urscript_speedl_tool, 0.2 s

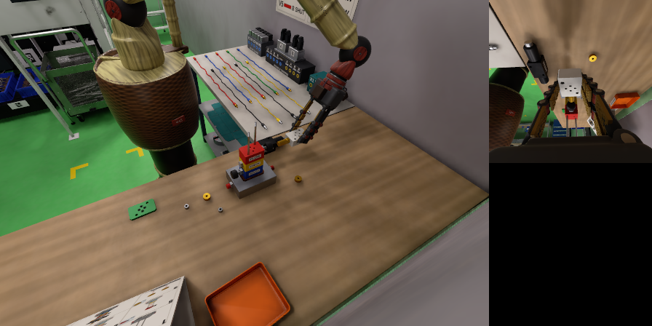R 188 492 582, -44 87 -23, 46 0 -89, 45. Base. Camera 650, 0 74 67, 100 0 0

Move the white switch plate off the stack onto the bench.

speedl(in_tool([0.169, -0.030, 0.168, 0.00, 0.00, 0.00]), a=5)
rq_move(189)
set_base([0.000, 0.000, 0.00])
